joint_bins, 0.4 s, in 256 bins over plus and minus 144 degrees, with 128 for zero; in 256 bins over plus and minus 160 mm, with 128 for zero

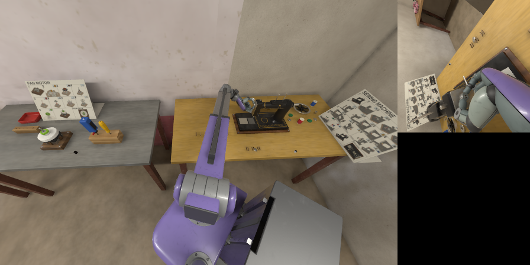R joints 68 80 240 -64 -93 -122, 103 -723 999, -78 -63 4, -43 48 -77, 0, tips 18 34 104, 18 61 104, 7 33 70, -8 29 64, -16 32 56. Torso joints 697. Base. Head -55 53. Camera -3 108 1669, 34 -49 -80, -82 -57 0

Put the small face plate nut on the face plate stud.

130 129 61 132 154 162 1 128 128 128 128 128 128 128 128 128 128 128 128 128 128 128 128 128 128 128 128 128
